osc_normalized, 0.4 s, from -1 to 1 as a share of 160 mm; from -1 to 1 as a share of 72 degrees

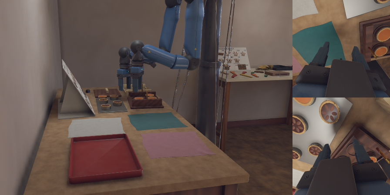R 426 -18 91, 0 0 -100, -70 -71 0, 64. L 376 244 141, 0 0 -100, -38 -92 0, 64. Base. Camera 546 1728 460, -14 -96 -24, -99 14 1

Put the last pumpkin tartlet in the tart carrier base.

[0.497, -0.158, -0.012, 0.000, 0.000, 0.000, -0.37, 0.000, 0.000, 0.000, 0.000, 0.000, 0.000, -0.37, 0.000, 0.000, 0.000]
